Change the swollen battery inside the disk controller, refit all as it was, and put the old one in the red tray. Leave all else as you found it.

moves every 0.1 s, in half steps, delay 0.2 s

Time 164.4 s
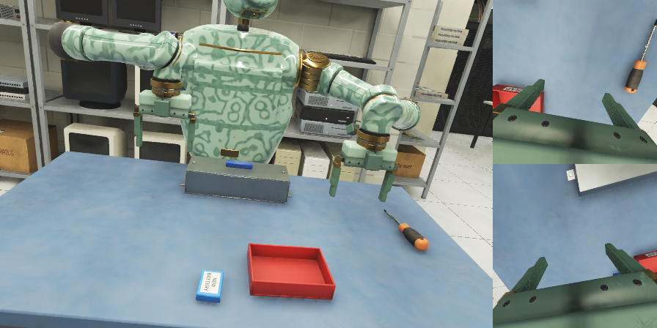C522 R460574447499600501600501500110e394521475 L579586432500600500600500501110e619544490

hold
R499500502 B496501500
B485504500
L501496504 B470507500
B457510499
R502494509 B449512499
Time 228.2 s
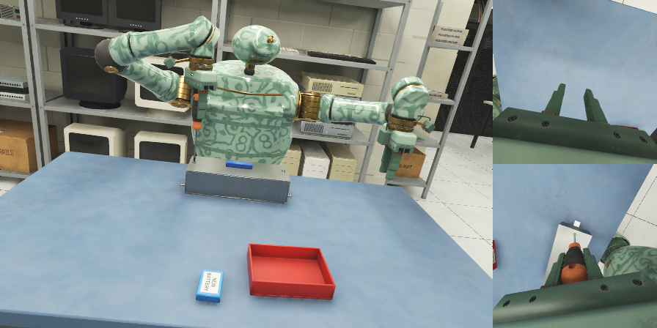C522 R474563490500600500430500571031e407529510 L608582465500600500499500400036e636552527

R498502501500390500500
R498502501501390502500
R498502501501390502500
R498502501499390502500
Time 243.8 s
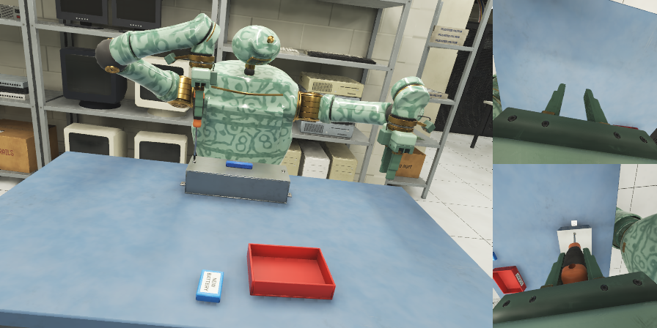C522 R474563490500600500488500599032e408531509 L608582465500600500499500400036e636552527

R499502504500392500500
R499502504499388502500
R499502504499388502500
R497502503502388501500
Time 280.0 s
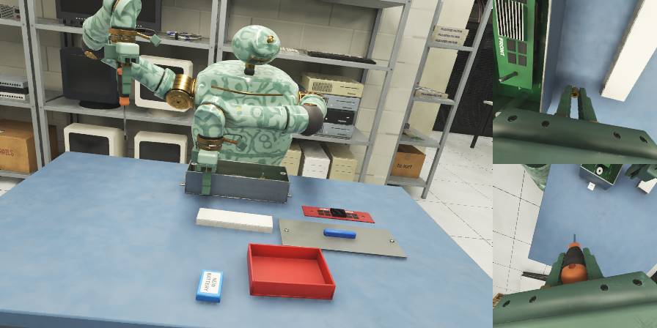C522 R423552488500600500559500419031e384526542 L487613462500600500500500400013e553559491

L501516502
L501504502
hold
hold
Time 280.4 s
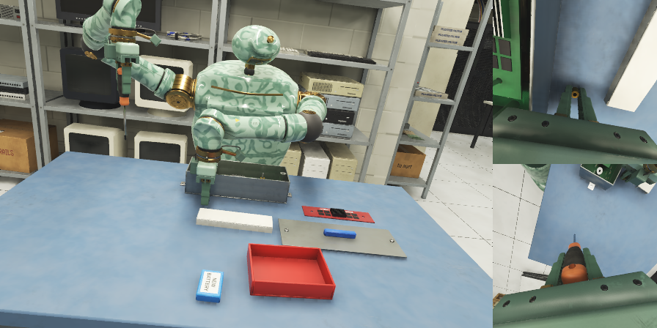C522 R423552489500600500559500419031e384526542 L487616462500600500500500400013e553561491

L500500500500500500519
hold
hold
hold
L501486502
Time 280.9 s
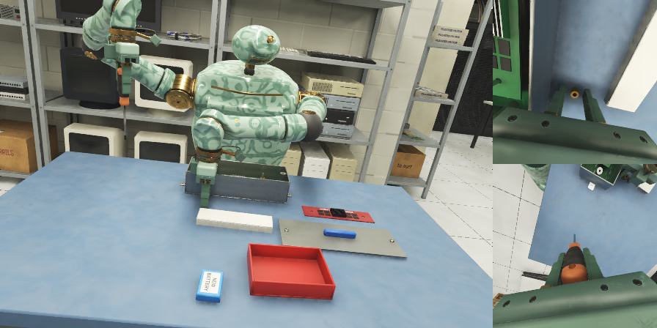C522 R423552488500600500559500419031e384526542 L487616462500600500500500400032e553561491

L501464502
L501438502
L502414501
L514406508
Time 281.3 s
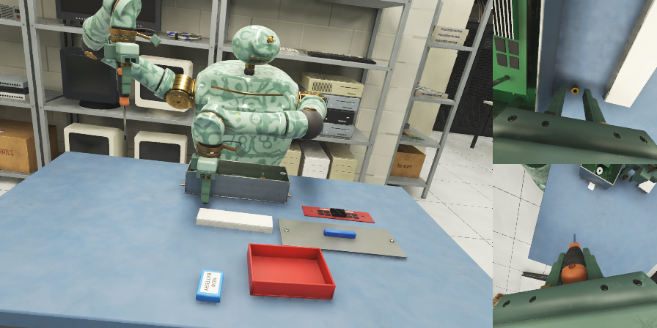C522 R423552488500600500559500419031e384526542 L487609462500600500500500400032e553557491

L536416525
L559442541
L578472553
L587492558e602492501
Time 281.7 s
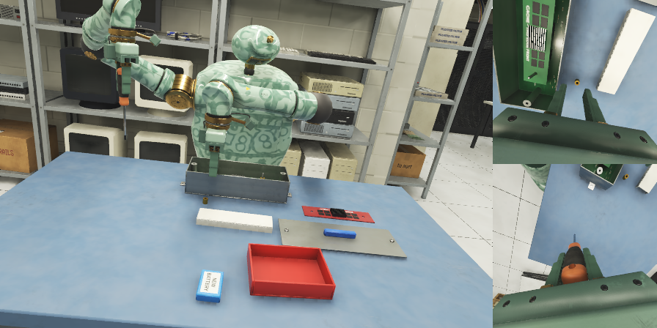C522 R423552489500600500559500419031e384526542 L496591468500600499500499400032e562545491

L590500561
L590502561
L588500560
L578500555
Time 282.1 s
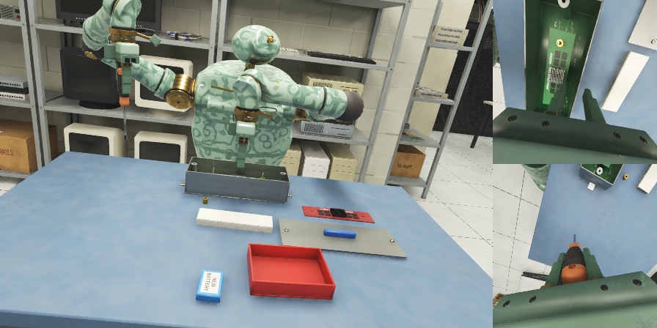C522 R423552489500600500559500419031e384526542 L516591481499600499500499400032e584543493

L559502541
L536502525
L516500511
L503500503
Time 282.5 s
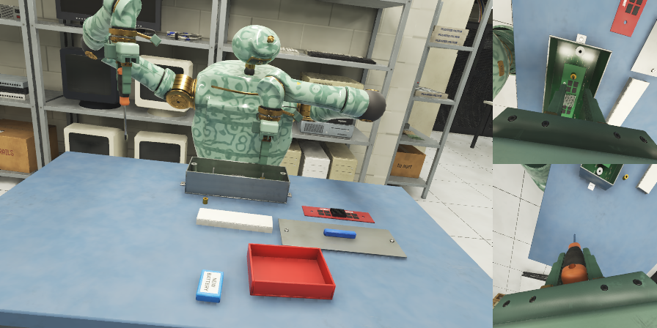C522 R423552489500600500559500419031e384526542 L527591488500600500500500400032e598542497

hold
hold
L499520502
L499542502
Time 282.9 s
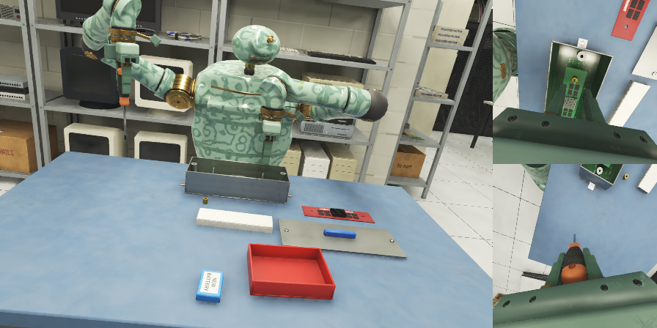C522 R423552489500600500559500419031e384526542 L527591488500600500500500400032e598542497

L500554500
L502556501e502550492
L501550502
L499540502
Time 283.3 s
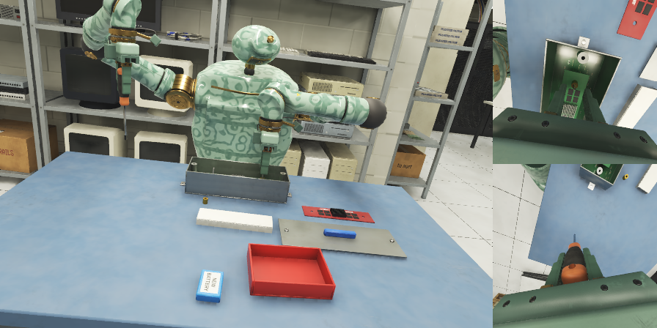C522 R423552488500600500559500419031e384526542 L527603488500600500500500400032e599551496

L499522502
hold
hold
L500498500500500500475
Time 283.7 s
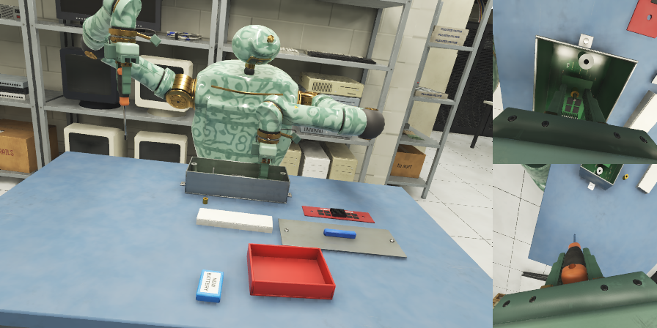C522 R423552489500600500559500419031e384526542 L527608488500600500500500400032e599555495

hold
hold
hold
hold
hold
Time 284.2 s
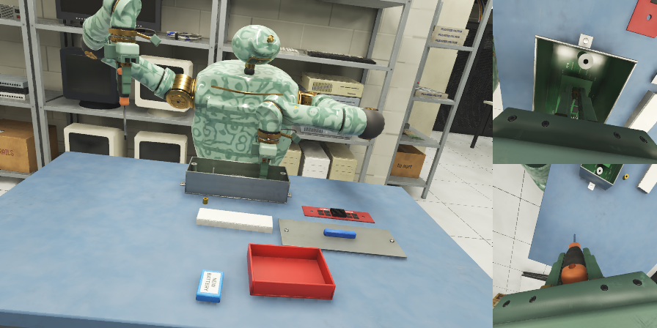C522 R423552489500600500559500419031e384526542 L527607488500600500500500400013e599555495

L501478502
L502454501
L506432495
L513420485
L534442458
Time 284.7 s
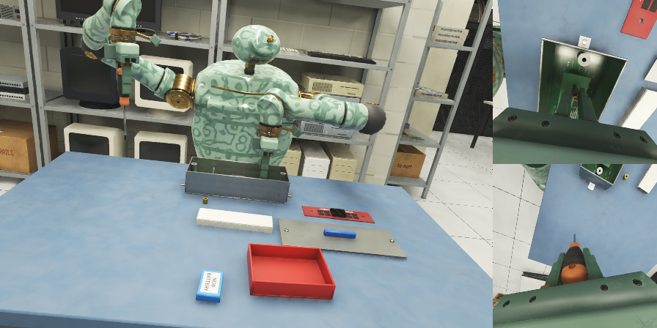C522 R423552489500600500559500419031e384526542 L528596487500600500500500400013e599548496

L551476434
L561494422
L562502420
L557518429
